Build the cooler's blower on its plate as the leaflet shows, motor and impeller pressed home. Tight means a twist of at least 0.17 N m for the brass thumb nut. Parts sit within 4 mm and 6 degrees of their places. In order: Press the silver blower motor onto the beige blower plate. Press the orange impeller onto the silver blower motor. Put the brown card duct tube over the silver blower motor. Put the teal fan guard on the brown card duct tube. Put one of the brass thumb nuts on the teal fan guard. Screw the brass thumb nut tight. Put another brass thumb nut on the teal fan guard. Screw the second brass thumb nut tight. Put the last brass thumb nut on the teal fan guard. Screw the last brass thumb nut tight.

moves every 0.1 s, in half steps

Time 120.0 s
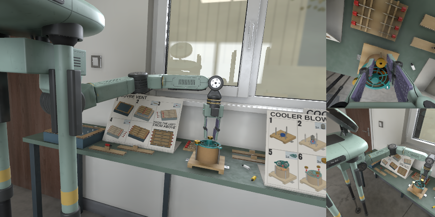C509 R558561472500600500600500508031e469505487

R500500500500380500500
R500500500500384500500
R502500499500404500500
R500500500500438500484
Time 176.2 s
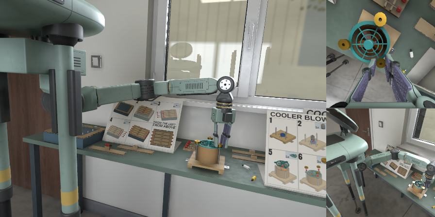C509 R563562449500600500600500506022e479513480

R500500500500618500500
R500500500500620500500
R498500501500618500500
R498500501500620500500
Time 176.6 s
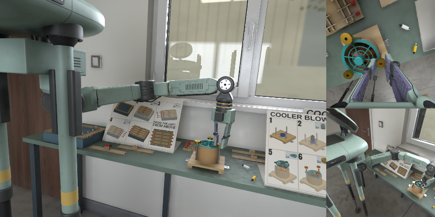C509 R563562449500600500568500426022e479513480

R498500501501618502500
R498500501501620502500
R498500501501618502500
R498500501501616502500
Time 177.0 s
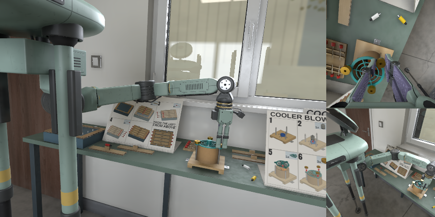C509 R563562449500600500485500401022e479514480

R498500501501620502500
R498500501501618502500e500512500
R498500501500618500500
R498500501500618500500
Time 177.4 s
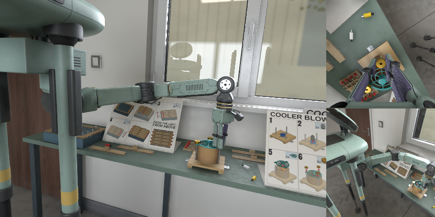C509 R563562448500600500414500449022e479515480

R498500501501620502500
R498500501501620502500
R498500501500618500500
R498500501500618500500
